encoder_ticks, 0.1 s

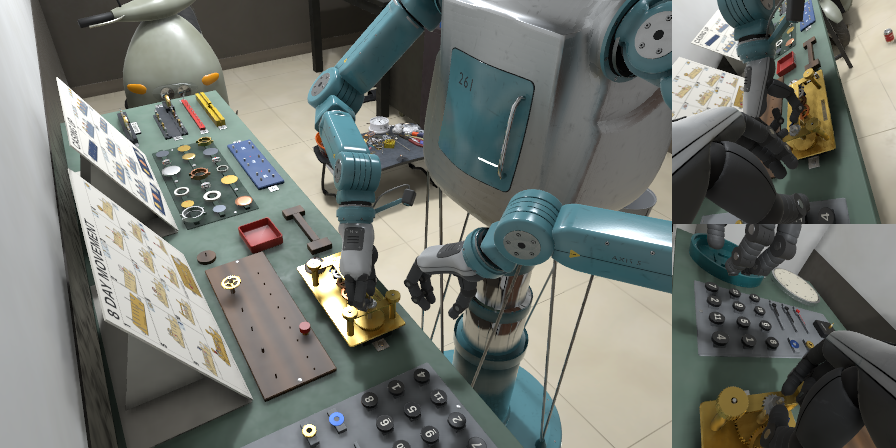R joints 45 19 -79 99 31 -51 36, 374 65 72, -9 15 -98, 69 72 5, 5, tips 17 32 106, 18 62 107, 6 43 74. L joints 29 67 -53 131 64 -49 -7, 321 193 150, 0 0 -100, -46 89 0, 26, tips 15 -27 124, 24 -68 126, 6 -68 125. Torso joints 433. Base. Camera 692 640 717, -34 -73 -59, -89 45 -4
2556,2267,1152,3171,2399,1466,2461,5,17,32,106,18,62,107,6,43,74,2382,2815,1448,3536,2774,1485,1964,26,15,-27,124,24,-68,126,6,-68,125,433,0,0,2048

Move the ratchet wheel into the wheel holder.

2546,2262,1149,3155,2389,1480,2458,6,17,32,106,18,62,108,6,43,75,2382,2815,1448,3536,2774,1485,1963,27,15,-26,124,24,-68,126,6,-68,125,433,0,0,2048
